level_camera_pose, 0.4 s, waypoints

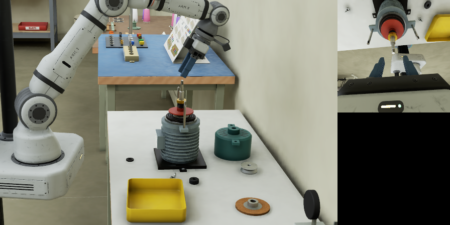R 64 485 1859, -46 89 -5, 11 0 -99, 48. Base. Camera 1531, 1 32 95, 100 -3 0
R516621715454589495511500401048 B500500500

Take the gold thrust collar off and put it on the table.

R516644715453588495510500401048
